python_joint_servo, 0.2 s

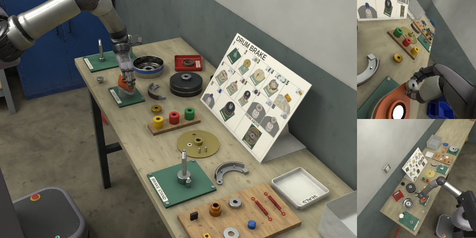R joints 120 17 28 94 111 77 -19, 472 -193 93, 1 -1 -100, -30 -95 0, 20, tips 13 22 104, 20 55 105, 5 54 105, -8 36 47. Torso joints 835. Base. Camera -153 -1407 898, 47 66 -59, 82 -58 0
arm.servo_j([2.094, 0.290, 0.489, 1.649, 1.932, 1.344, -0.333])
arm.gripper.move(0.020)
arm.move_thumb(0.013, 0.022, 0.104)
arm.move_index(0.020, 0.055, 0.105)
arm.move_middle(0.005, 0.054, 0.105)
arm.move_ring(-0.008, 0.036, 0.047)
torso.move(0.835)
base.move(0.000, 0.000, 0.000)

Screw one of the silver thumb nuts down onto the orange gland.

arm.servo_j([1.970, 0.314, 0.525, 1.343, 2.293, 1.524, -0.026])
arm.gripper.move(0.006)
arm.move_thumb(0.016, 0.041, 0.098)
arm.move_index(0.019, 0.046, 0.102)
arm.move_middle(0.005, 0.047, 0.102)
arm.move_ring(-0.008, 0.035, 0.048)
